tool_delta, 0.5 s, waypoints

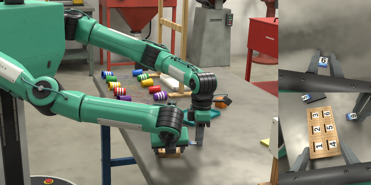R 103 559 1107, 7 75 66, 100 -9 0, 70. L 214 568 1200, -1 100 0, 0 0 -100, 23. Camera 581, 0 31 95, 100 -1 0

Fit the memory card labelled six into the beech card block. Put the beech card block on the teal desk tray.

R500500500500500500490 L500503435495498466478
